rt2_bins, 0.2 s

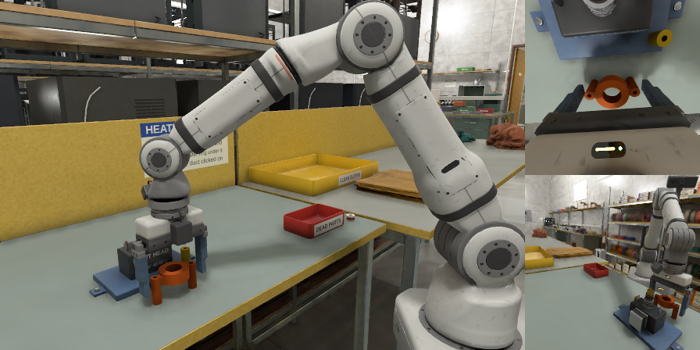R 595 59 36, 0 0 -100, -60 -80 0, 106. Base. Camera 352 624 358, 13 -97 -22, -99 -13 -1

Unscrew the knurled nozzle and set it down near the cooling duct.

0 128 128 140 128 127 126 8 128 128 128
